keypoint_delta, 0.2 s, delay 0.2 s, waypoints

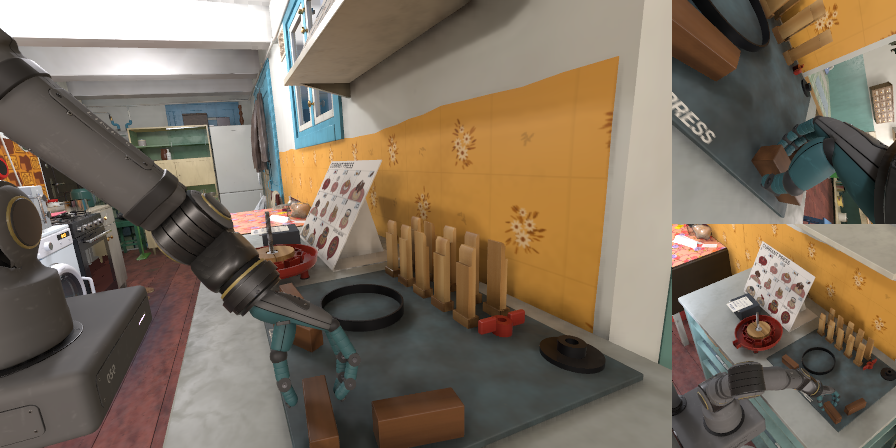R -41 243 302, 7 94 -34, 98 0 18, 39, tips 13 14 105, 18 65 105, 3 65 105. Base. Camera 282, -2 20 98, 100 8 0

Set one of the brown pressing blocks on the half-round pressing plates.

R501499499507501503491501501t500505500i500495500m500495500 B501500500
